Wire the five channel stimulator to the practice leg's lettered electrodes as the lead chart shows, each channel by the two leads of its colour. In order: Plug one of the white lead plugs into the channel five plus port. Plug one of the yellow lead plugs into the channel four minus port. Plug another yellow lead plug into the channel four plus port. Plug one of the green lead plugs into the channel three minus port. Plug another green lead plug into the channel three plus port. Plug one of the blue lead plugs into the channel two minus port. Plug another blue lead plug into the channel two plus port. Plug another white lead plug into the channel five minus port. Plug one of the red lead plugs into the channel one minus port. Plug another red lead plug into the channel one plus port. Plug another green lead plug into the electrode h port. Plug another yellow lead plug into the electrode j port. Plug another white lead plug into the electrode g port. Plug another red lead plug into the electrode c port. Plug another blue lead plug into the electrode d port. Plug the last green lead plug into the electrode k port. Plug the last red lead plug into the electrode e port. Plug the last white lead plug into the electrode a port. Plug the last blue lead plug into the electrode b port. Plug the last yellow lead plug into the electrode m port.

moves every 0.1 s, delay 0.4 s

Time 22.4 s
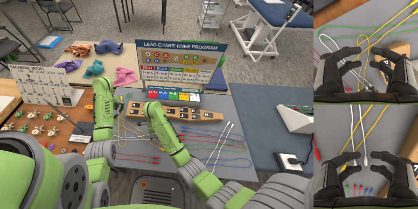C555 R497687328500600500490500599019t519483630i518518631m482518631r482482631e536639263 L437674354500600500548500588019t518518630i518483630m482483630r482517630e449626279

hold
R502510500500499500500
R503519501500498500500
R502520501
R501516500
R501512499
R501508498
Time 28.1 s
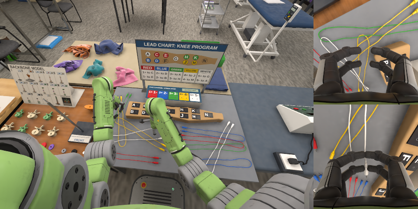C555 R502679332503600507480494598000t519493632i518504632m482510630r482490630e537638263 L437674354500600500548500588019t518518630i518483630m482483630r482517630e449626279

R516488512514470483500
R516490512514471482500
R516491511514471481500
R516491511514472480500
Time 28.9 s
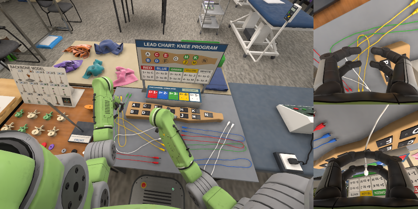C555 R517666345518581556409492541000t519494632i518504632m482510630r482490630e544641250 L437674354500600500548500588019t518518630i518483630m482483630r482517630e449626279

R516494511513478473500
R517494511513479472500
R517495512513481471500
R517495512513483470500
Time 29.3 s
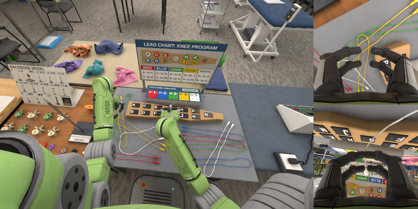C555 R524663351518562576402521506000t519494632i518504632m482510630r482490630e550643241 L437674354500600500548500588019t518518630i518483630m482483630r482517630e449626279

R516496512512485469500
R516496512512486468500
R517496512511487467500
R517497512510489466500
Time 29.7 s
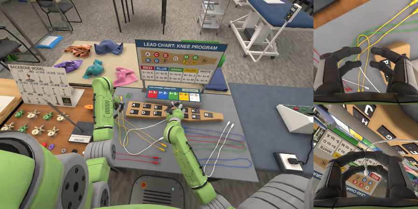C555 R530660357514541590421560486000t519494632i518504632m482510630r482490630e554644232 L437674354500600500548500588019t518518630i518483630m482483630r482517630e449626279

R517497512510490465500
R517497512510491465500
R517496512509492465500
R516496512508493467500
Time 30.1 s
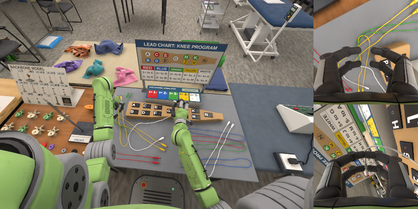C555 R537657363509520598461591485000t519494632i518504632m482510630r482490630e555645228 L437674354500600500548500588019t518518630i518483630m482483630r482517630e449626279

R512497509506495475500
R507498505503497484500
R505498503502498489500t500519484i500472476m500474481r500526481
R505499503502498489500t500516487i500477482m500479486r500521486
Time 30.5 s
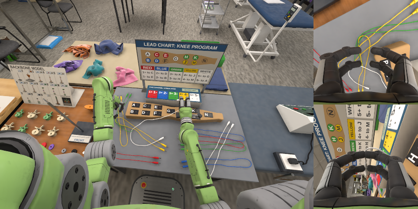C555 R543656369502504600513599496000t519494632i518504632m482510630r482490630e553646229 L437674354500600500548500588019t518518630i518483630m482483630r482517630e449626279

R505498504502498489500t500512491i500482487m500484491r500516491
R505498504502499489500t499511492i500484489m500486492r500514492
R508498505504498484500
R513498509505495474500
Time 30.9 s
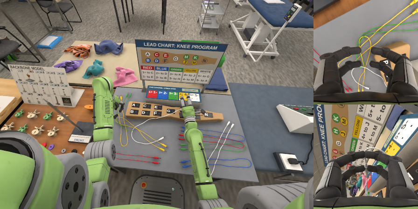C555 R546655371497499600537593502000t519494632i518504632m482510630r482490630e552648232 L437674354500600500548500588019t518518630i518483630m482483630r482517630e449626279

R516497512507494467500t500512491i500482487m500484490r500516490
R517498513506493465500t500514489i500480485m500482488r500518488
R518499514505493464500t500516487i500477481m500479485r500521485
R519500514505493464500t500518486i500475479m500477483r500523483
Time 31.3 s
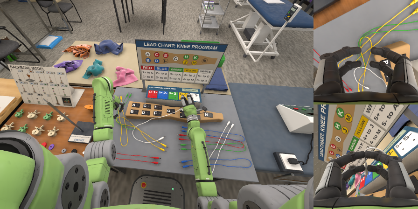C555 R549654374493496600556582507000t519493632i518504632m482510631r482490631e552649234 L437674354500600500548500588019t518518630i518483630m482483630r482517630e449626279

R518501514505492466500t500519484i500473476m500475480r500526480
R517503514504492470500t500521482i500471473m500472478r500528478
R515506512503494477500
R513511510501496485500
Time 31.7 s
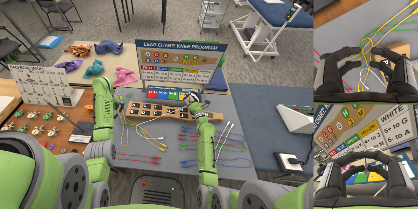C555 R556654380481494598588543520000t519493632i518504632m482510630r482490631e552649242 L437674354500600500548500588019t518518630i518483630m482483630r482517630e449626279

R508511506500498492500t499519484i500472476m500474480r500526480
R504505502t499518486i500474479m500476483r500524483
Rt500516487i500477481m500479485r500521485
R500499499t500513491i500482487m500484490r500516490
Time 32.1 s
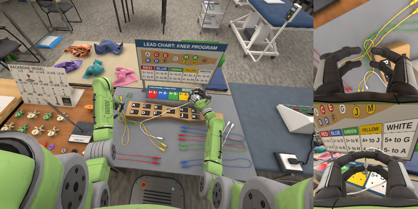C555 R562656385469499595595504531000t519494632i518504632m482510630r482490630e556648252 L437674354500600500548500588019t518518630i518483630m482483630r482517630e449626279

Rt500511492i500483489m500486492r500514492
Rr500514491
Rm500486491
hold
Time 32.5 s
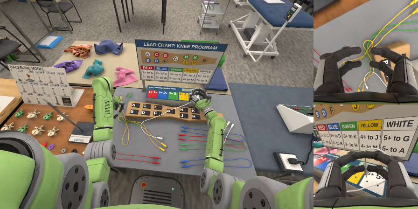C555 R564659387468500595595500532000t519493632i518504632m482510630r482490631e558647255 L437674354500600500548500588019t518518630i518483630m482483630r482517630e449626279

hold
hold
hold
hold
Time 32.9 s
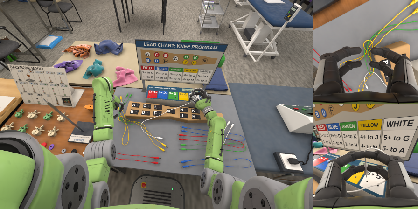C555 R564659387468500595595500532000t519493633i518504632m482510631r482490631e558647255 L437674354500600500548500588019t518518630i518483630m482483630r482517630e449626279

hold
hold
hold
hold
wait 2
